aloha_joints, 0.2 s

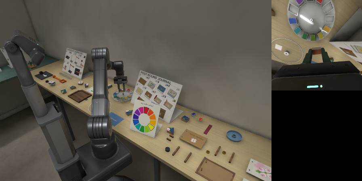R joints -53 56 60 1 72 5, 471 441 121, -9 -10 -99, 74 -67 0, 31. Torso joints 460. Base. Camera -181 -726 928, 48 70 -53, 80 -60 -7
[-0.924, 0.969, 1.051, 0.010, 1.258, 0.082, 0.28, 0.460, 0.000, 0.000, 0.000]

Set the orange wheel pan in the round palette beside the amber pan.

[-0.871, 1.077, 0.841, 0.005, 1.361, 0.047, 0.19, 0.460, 0.000, 0.000, 0.000]
